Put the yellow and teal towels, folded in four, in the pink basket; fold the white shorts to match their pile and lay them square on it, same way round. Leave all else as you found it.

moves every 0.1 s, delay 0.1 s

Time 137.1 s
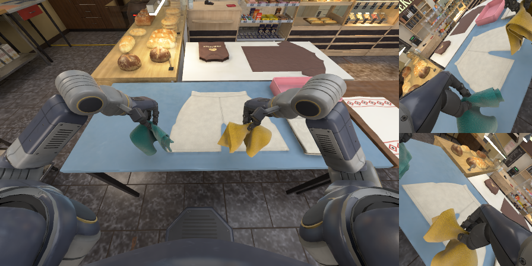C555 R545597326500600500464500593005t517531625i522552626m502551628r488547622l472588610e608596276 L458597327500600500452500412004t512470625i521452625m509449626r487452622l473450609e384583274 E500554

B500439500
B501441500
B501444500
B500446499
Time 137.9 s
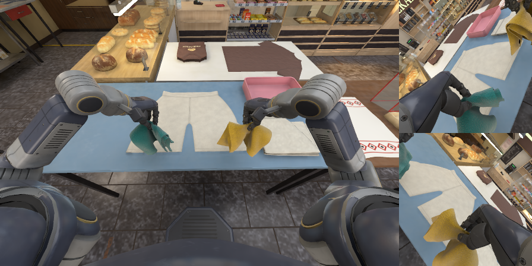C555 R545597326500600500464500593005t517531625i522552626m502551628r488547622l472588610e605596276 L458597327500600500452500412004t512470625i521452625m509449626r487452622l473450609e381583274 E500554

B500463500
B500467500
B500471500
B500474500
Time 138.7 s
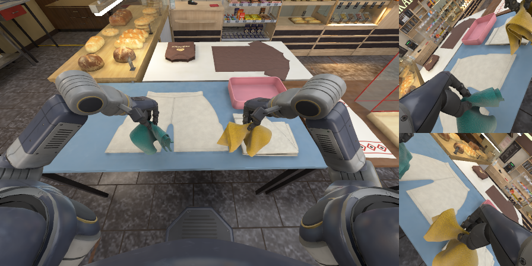C555 R545597326500600500464500593005t517531625i522552626m502551628r488547622l472588610e608596276 L458597327499600500452500412004t512470625i521452625m509449626r487452622l473450609e383583274 E500554

B500495500
B501496500
B504491500
B508481500
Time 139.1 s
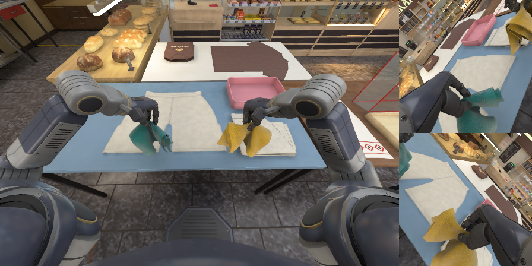C555 R545597326500600500464500593005t517531625i522552626m502551628r488547622l472588610e608596276 L458597327500600500452500412004t512470625i521452625m509449626r487452622l473450609e384583274 E500554

B512470500
B517461499
B520453499
B522447500
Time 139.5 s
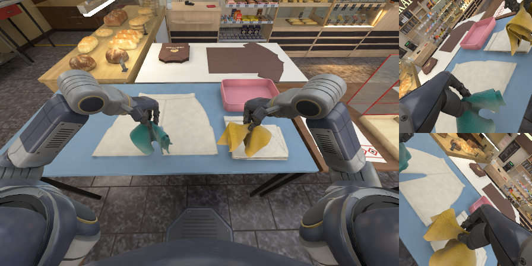C555 R546597327501600500464500593005t517531625i522552626m502551628r488547622l472588610e607596275 L459597328500600500452500412004t512470625i521452625m509449626r487452622l473450609e382583274 E500554

B524443500
B525442500
B525442500
B524444500
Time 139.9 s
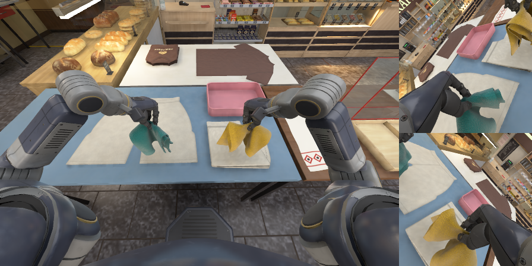C555 R545597326500600500464500593005t517531625i522552626m502551628r488547622l472588610e605596274 L458597327500600500452500412004t512470625i521452625m509449626r487452622l473450609e381583272 E500554

B522448499
B519455499
B516462500
B512471500
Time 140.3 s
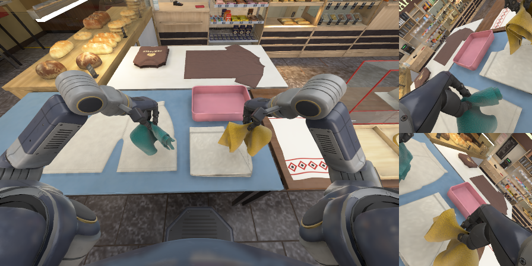C555 R545597326500600500464500593005t517531625i522552626m502551628r488547622l472588610e605596274 L457597327499600500452499412004t512470625i521452625m509449626r487452622l473450609e380583272 E500554

B508481500
B504492500
hold
hold
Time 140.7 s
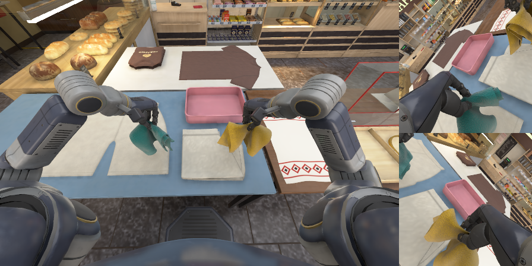C555 R545597326500600500464500593005t517531625i522552626m502551628r488547622l472588610e607596276 L457597327499600500452500412004t512470625i521452625m509449626r487452622l473450609e382583273 E500554

hold
hold
hold
hold
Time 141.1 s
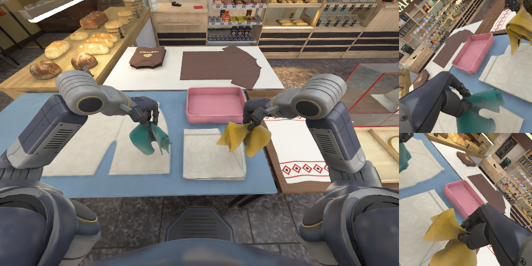C555 R545597326500600500464500593005t517531625i522552626m502551628r488547622l472588610e608596276 L458597327500600500452500412004t512470625i521452625m509449626r487452622l473450609e384583274 E500554

hold
hold
hold
hold
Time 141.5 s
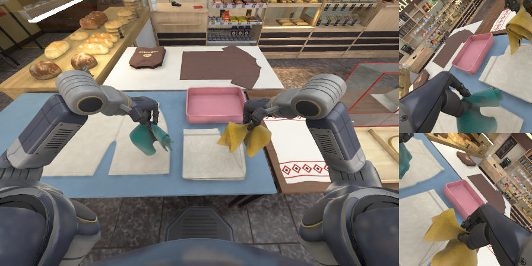C555 R545597326500600500464500593005t517531625i522552626m502551628r488547622l472588610e609596276 L458597327500600500452500412004t512470625i521452625m509449626r487452622l473450609e384583274 E500554

hold
hold
hold
hold
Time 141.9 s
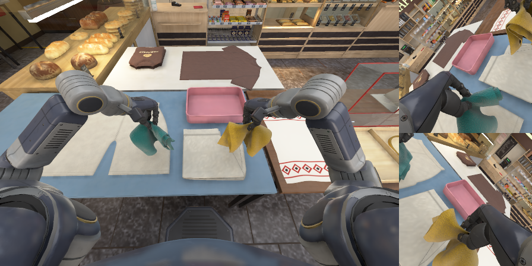C555 R545597326500600500464500593005t517531625i522552626m502551628r488547622l472588610e608596276 L458597327500600500452500412004t512470625i521452625m509449626r487452622l473450609e384583274 E500554

hold
hold
hold
hold
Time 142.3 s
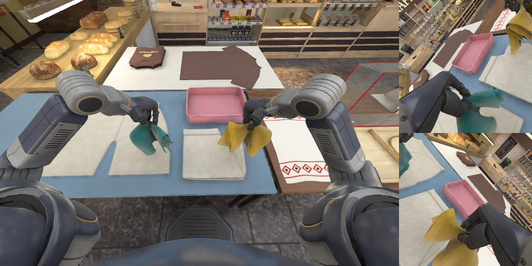C555 R545597326500600500464500593005t517531625i522552626m502551628r488547622l472588610e608596276 L458597327500600500452500412004t512470625i521452625m509449626r487452622l473450609e384583274 E500554

hold
hold
hold
hold
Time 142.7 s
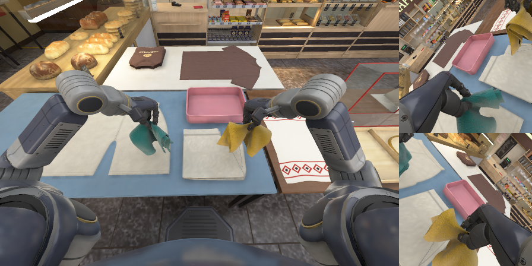C555 R545597326500600500464500593005t517531625i522552626m502551628r488547622l472588610e608596276 L458597327500600500452500412004t512470625i521452625m509449626r487452622l473450609e384583274 E500554

hold
hold
hold
hold
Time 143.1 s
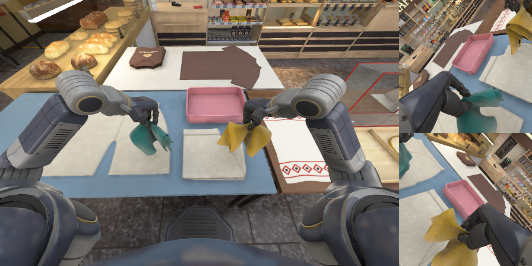C555 R545597326500600500464500593005t517531625i522552626m502551628r488547622l472588610e608596276 L458597327500600500452500412004t512470625i521452625m509449626r487452622l473450609e384583274 E500554

hold
hold
hold
hold
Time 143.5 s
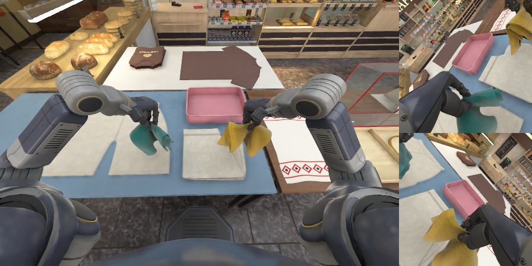C555 R545597326500600500464500593005t517531625i522552626m502551628r488547622l472588610e608596276 L458597327500600500452500412004t512470625i521452625m509449626r487452622l473450609e384583274 E500554

hold
hold
hold
hold
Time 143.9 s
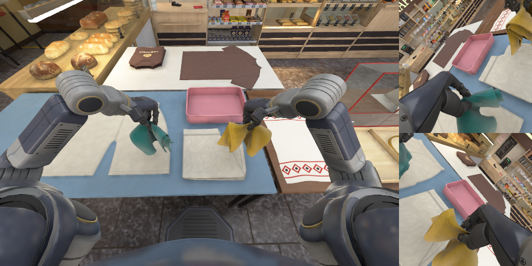C555 R545597326500600500464500593005t517531625i522552626m502551628r488547622l472588610e608596276 L458597327500600500452500412004t512470625i521452625m509449626r487452622l473450609e384583274 E500554

hold
hold
hold
hold
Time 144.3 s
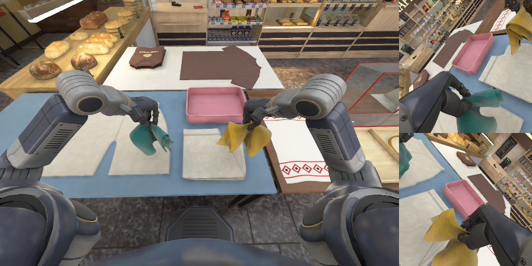C555 R545597326500600500464500593005t517531625i522552626m502551628r488547622l472588610e608596276 L458597327500600500452500412004t512470625i521452625m509449626r487452622l473450609e384583274 E500554

hold
hold
hold
hold
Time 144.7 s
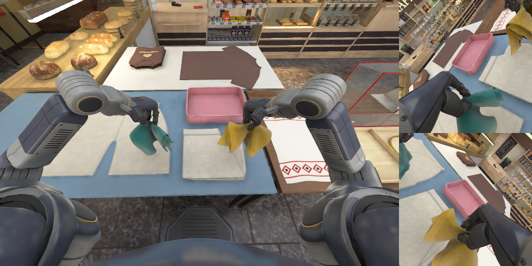C555 R545597326500600500464500593005t517531625i522552626m502551628r488547622l472588610e608596276 L458597327500600500452500412004t512470625i521452625m509449626r487452622l473450609e384583274 E500554

hold
hold
hold
R502498501500497500500 L501497501500502500500
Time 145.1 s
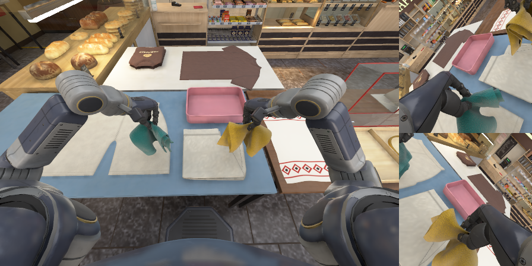C555 R545597326500600500464500593005t517531625i522552626m502551628r488547622l472588610e608596276 L458597327500600500452500412004t512470625i521452625m509449626r487452622l473450609e384583274 E500554

R504497505500493500500 L501493503500504500500
R506496509500490500500 L502490506500505500500
R508495511500488501500 L503489508500507500500
R509495512500487501500 L504489510500508500500
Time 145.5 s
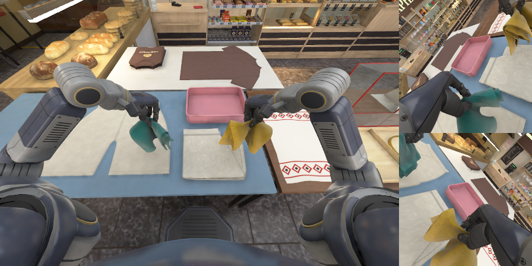C555 R547596329500600500454500589005t517531625i522552626m502551627r488547622l472588610e609596275 L458594330500600500446500416004t512470625i521452625m509449626r487452622l473450609e384582276 E500554

R509495513500486500500 L504489510500508500500
R509495513500486500500 L504490510501508500500
R510496514501486500500 L504491510501508500500
R510497514501486500500 L504492510500508500500
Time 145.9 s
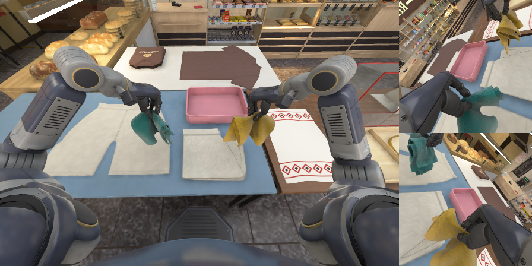C555 R552594336500600500434500575005t518531625i522552626m502550627r488547622l472588610e609594276 L460589335499600500435500424004t513470625i521452625m509449626r487452622l473450609e387578282 E500554

R510497515500486500500 L504494511500509500500
R510497516500487500500 L505495511500509500500
R511498516500487500500 L506495512500508500500
R511499516501486500500 L506496512500508500500
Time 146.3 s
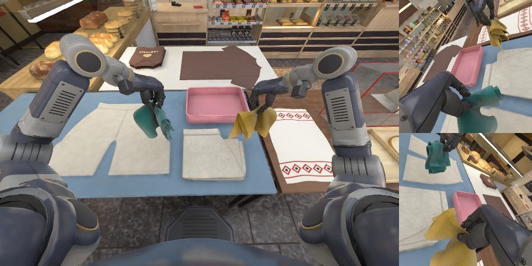C555 R557593344500600499420500560005t519531625i522552626m502550627r488547622l472588610e609591280 L463587341499600500425499434004t513470625i521452625m509449626r487452622l473450609e390577287 E500554

R511498516501486500500e499487511 L506496512501508499500
R512498517500486500500 L506496512501508499500
R512498518500486500500 L507496512500508500500
R512498519501486500500 L507496513500508500500e510492513
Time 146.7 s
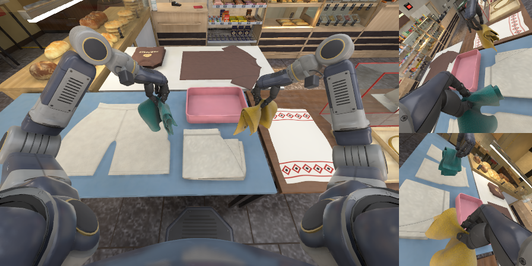C555 R561592351499600499410500543004t520532625i522552626m502550627r488547622l472588610e608587284 L465586346500600500418500442004t513470625i521452625m509449626r487452622l473450609e393576290 E500554

R513499519501487499500 L507497514500509500500e510491513
R513499519500487499500 L508497514500509500500
R512499519500486499500 L508498513501508500500
R511498518501487500500t500539481 L507498512501507500500
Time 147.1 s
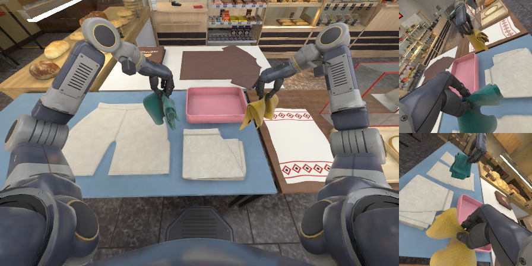C555 R568592361500600499402500521004t521532625i522552626m502549627r488547622l472588610e603577293 L469584354500600500411500455004t514470625i521452625m509449626r487452622l473450609e398572297 E500554

R510499516501490500500 L506498511500506500500
R508499511500492499500i497475488 L505499508500505500500
R506499507500494499500 L504499504501504499500
L501499501
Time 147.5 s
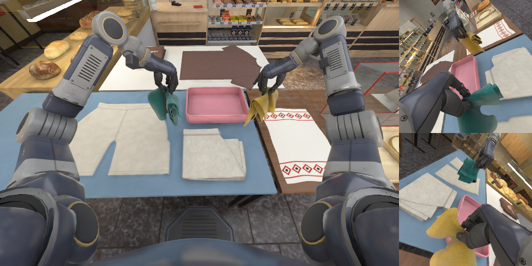C555 R571592367500600499400500509004t521532625i521552626m502549627r488547622l472588610e600571298 L471584358499600500408499462004t514470625i521452625m509449626r487452621l473450609e402571300 E500554

L500499499500500500500
hold
hold
hold
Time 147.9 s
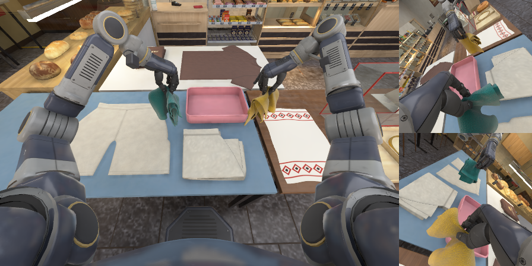C555 R572592367500600500400500508004t521532625i521553626m502549627r488547622l472588610e599570299 L472584358500600500407500463004t514470625i521452625m509449626r487452621l473450609e403571301 E500554

hold
R499499499 L499499499
R498499498 L498499499
hold
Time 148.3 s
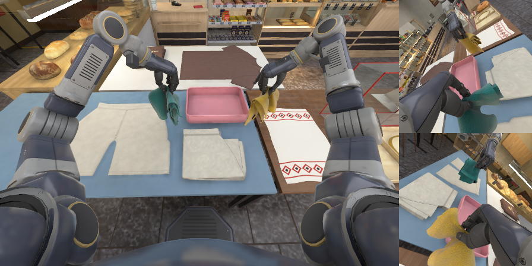C555 R571592367500600500400500508004t521532625i521553626m502549627r488547622l472588610e599570299 L472584358500600500407500463004t514470625i521452625m509449626r487452621l473450609e402571301 E500554

hold
L500499498
hold
hold
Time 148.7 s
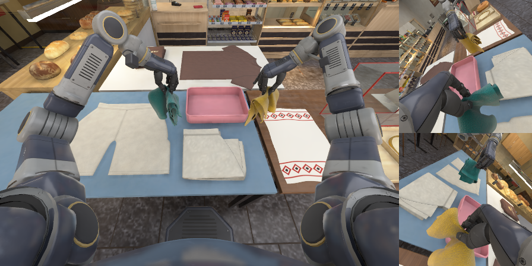C555 R571592367500600500400500508004t521532625i521553626m502549627r488547622l472588610e599570299 L471584358500600500407500463004t514470625i521452625m509449626r487452621l473450609e402571301 E500554

hold
B505502501
B515505502
B526508502
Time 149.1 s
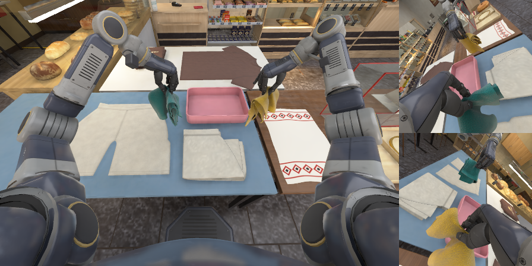C555 R571591368500600500400500508004t521532625i521553626m502549627r488547622l472588610e598570301 L471583359500600501407500463004t514470625i521452625m509449626r487452621l473450609e402571303 E500554

B535511503
B541513504
B544513505
B544513504
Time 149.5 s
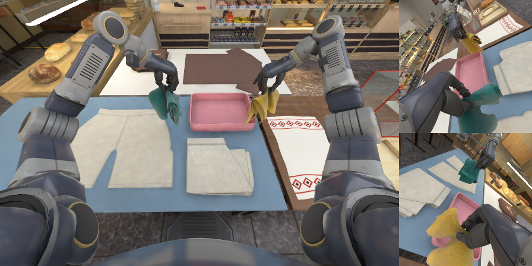C555 R571592368500600500400500508004t521532625i521553626m502549627r488547622l472588610e599570299 L472584358500600500407500463004t514470625i521452625m509449626r487452621l473450609e403571300 E500554

B540512504
B533510503
B524507503
B513504501
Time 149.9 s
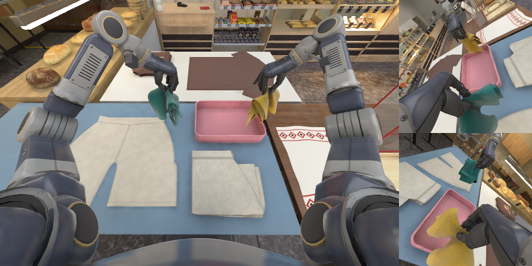C555 R572592367500600500400500508004t521532625i521553626m502549627r488547622l472588610e599570297 L472584357500600500407500463004t514470625i521452625m509449626r487452621l473450609e403571299 E500554

hold
hold
hold
hold
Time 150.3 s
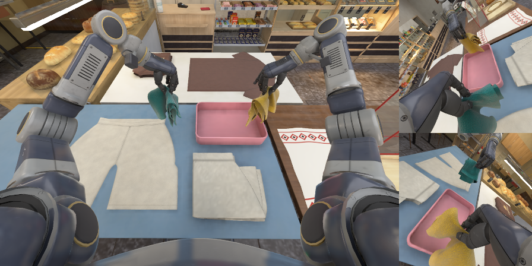C555 R572591367500600500400500508004t521532625i521553626m502549627r488547622l472588610e599570299 L471583357500600501407500463004t514470625i521452625m509449626r487452621l473450609e402571301 E500554

hold
hold
hold
hold
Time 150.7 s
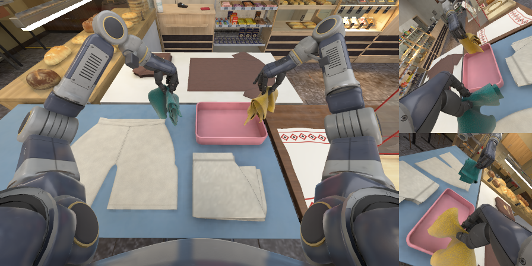C555 R571592367500600500400500508004t521532625i521553626m502549627r488547622l472588610e599570299 L472584358500600500407500463004t514470625i521452625m509449626r487452621l473450609e403571300 E500554

hold
hold
hold
hold
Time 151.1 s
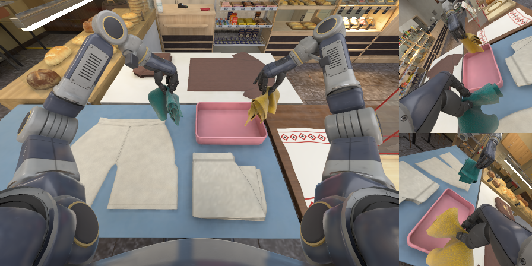C555 R571592367500600500400500508004t521532625i521553626m502549627r488547622l472588610e599570299 L471584358500600500407500463004t514470625i521452625m509449626r487452621l473450609e402571301 E500554

hold
hold
hold
hold
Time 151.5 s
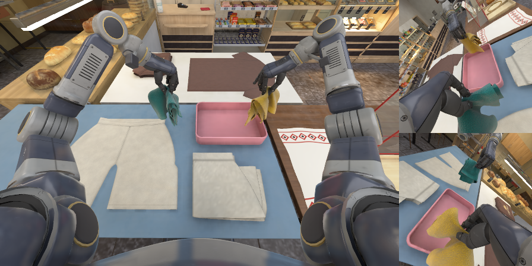C555 R571592367500600500400500508004t521532625i521553626m502549627r488547622l472588610e599570299 L471584358500600500407500463004t514470625i521452625m509449626r487452621l473450609e402571301 E500554

hold
hold
hold
hold
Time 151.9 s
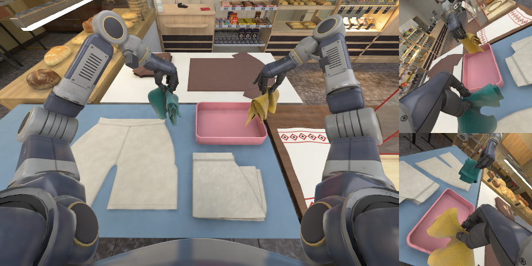C555 R571592367500600500400500508004t521532625i521553626m502549627r488547622l472588610e599570299 L471584358500600500407500463004t514470625i521452625m509449626r487452621l473450609e402571301 E500554

hold
hold
hold
hold
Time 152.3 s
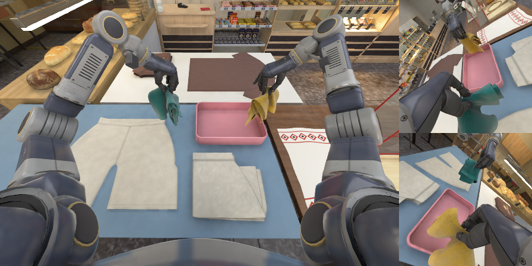C555 R571592367500600500400500508004t521532625i521553626m502549627r488547622l472588610e599570299 L471584358500600500407500463004t514470625i521452625m509449626r487452621l473450609e402571301 E500554

hold
hold
hold
hold
